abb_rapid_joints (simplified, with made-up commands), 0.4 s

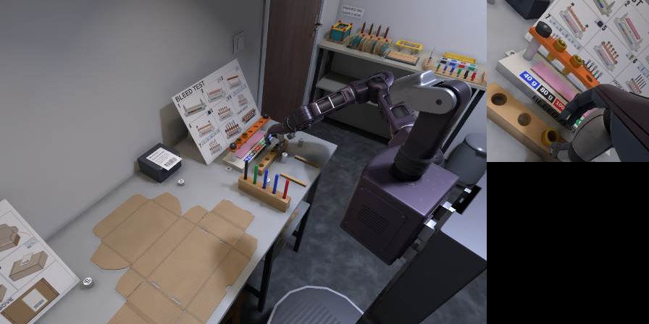R joints 105 43 -125 106 -124 41 -113, 548 -131 75, 1 0 -100, 96 27 1, 31, tips 13 17 104, 20 61 105, 6 62 106, -8 34 55, -18 33 50. Torso joints 710. Base. Camera -58 574 843, 54 -49 -69, -65 -76 3
MoveAbsJ [104.6,42.8,-124.6,105.6,-124.2,41.2,-112.8], v10, fine, tool0;
g_MoveTo 31.2;
Set_thumb [12.7,17.5,104.3];
Set_index [20.2,61.2,105.2];
Set_middle [5.5,61.5,105.6];
Set_ring [-7.9,33.6,55.1];
Set_little [-18.1,33.2,49.9];
Set_torso [709.7];
Set_base [0.0,0.0,0.0];

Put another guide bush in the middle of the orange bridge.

MoveAbsJ [100.2,42.1,-124.1,104.0,-129.2,40.3,-110.0], v80, fine, tool0;
g_MoveTo 20.2;
Set_thumb [12.7,22.5,104.3];
Set_index [20.2,56.2,105.2];
Set_middle [5.5,54.5,104.7];
Set_little [-17.9,33.3,49.3];
